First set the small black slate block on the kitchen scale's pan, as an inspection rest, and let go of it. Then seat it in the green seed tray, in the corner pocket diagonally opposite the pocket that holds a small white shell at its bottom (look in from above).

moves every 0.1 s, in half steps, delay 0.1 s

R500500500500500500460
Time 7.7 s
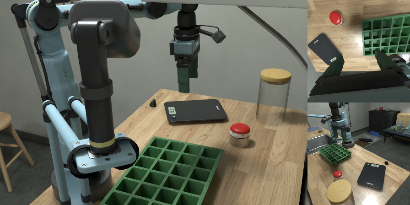C525 R521589471504600502469503405094

R495506513502506500460
R485514534506516503460
R477522555509524506460
R473528566511532508472
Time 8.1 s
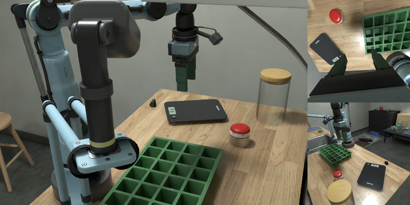C525 R519592477502600504460505409060

R472532572511534508500
R472532574511536508500
R471532576513536509500
R471532576513536507500
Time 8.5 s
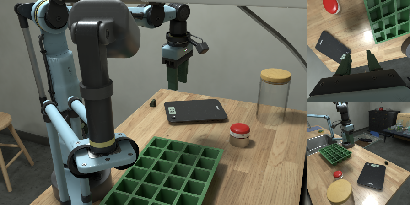C525 R513598492499599512438509422046

R470532574513534507500
R470532574513536509500
R471532576513536509500
R473530576513536509500
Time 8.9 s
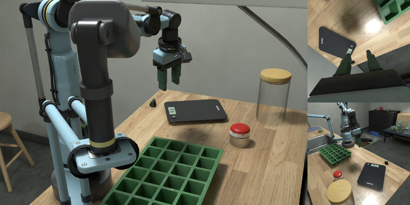C525 R507605507498598521420511441046

R472530574513534509500
R472530574513534509500
R472532574513536507500
R474530574513536507500
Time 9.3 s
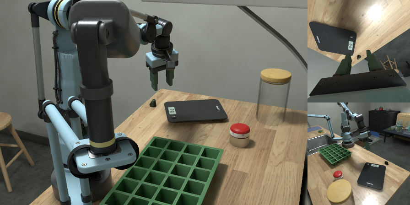C525 R502611522499596529408511463046

R474530574513536509500
R474530574513536509500
R474532572513536509500
R474534570513534509500
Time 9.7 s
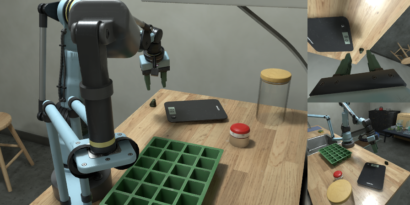C525 R496618537503593537401508488046

R477538565511534508500
R481544557511536508500
R488550541511534506500
R498552522511528506500
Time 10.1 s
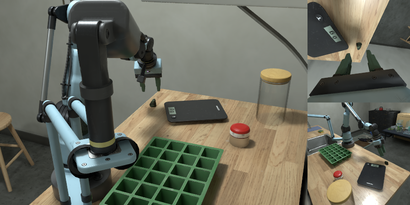C525 R493627549508590543401503513046

R500540508507520505500
R502520502
hold
hold
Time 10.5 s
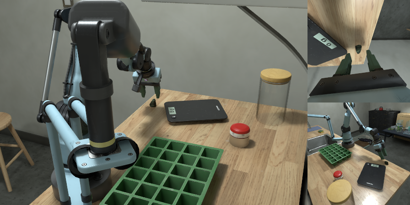C525 R493632550510589545402500522046

R500504502
R502522511
R504544521500502500500
R507554528
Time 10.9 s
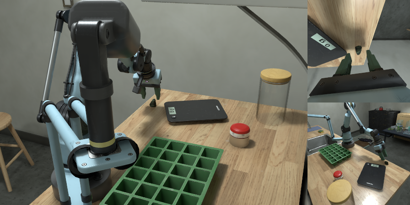C525 R493636552510589545402500522046

R505554527
R503536519
R500516508
R502504502
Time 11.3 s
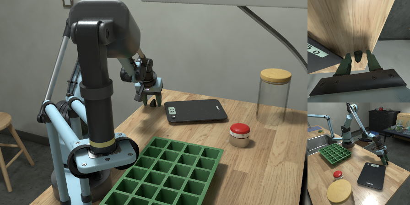C525 R494644556510589545403500522046

hold
hold
R500500500500500500460
R500500500500500500460
R500500500500500500460
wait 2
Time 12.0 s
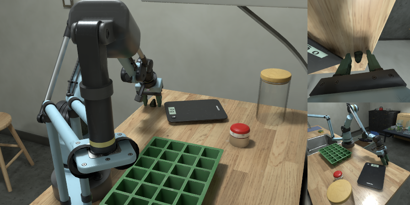C525 R494644556510589545403500522039

R500500500500500500468
hold
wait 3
R509474496500502500500
R524450490500504500500
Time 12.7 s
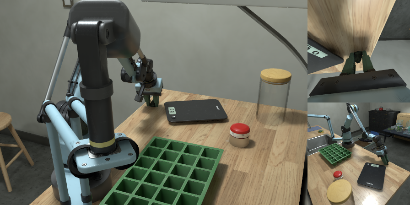C525 R494644556510589545403500522024

R549446479500506500500
R571456471500506498500
R586472465500508498500
R590488464500508500500
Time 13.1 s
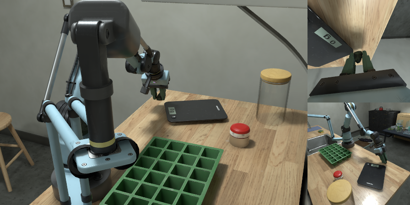C525 R505634551512589544403500526024

R595496463500508500500
R595496463500508500500
R590496464500510500500
R586498465500508498500
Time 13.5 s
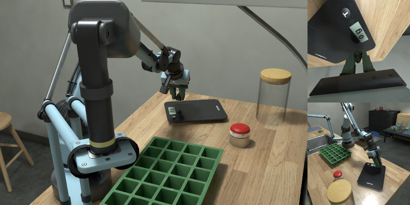C525 R524633544514589544405500532024

R573506469500506498500
R557512476500506500500
R533510488500504500500
hold
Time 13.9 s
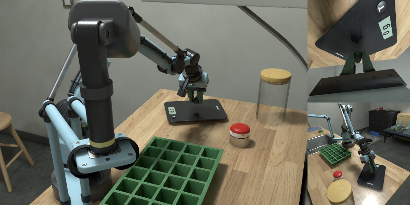C525 R538634538516589543407500536024

hold
hold
hold
hold
R500518500
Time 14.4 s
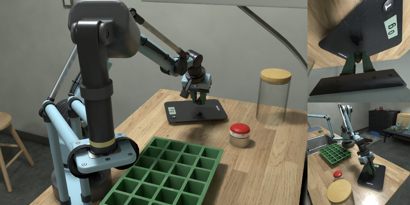C525 R538634538517589543407500536024

R500534500
R500532500
R500516500500500500528
hold
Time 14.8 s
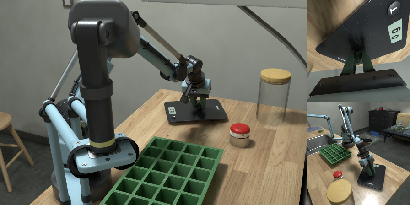C525 R538640538517589543407500536024

hold
hold
hold
hold
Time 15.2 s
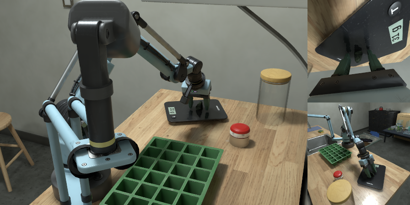C525 R538640538517589543407500536052

hold
hold
R497490493491496502506
R496480489483492505500
R496476491477488506500
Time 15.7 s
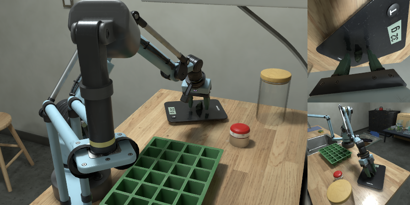C525 R538638537515590540406500535052

R497476493472486507500
R498478498470486509500
R502480500470486509500
R503482505470486507500
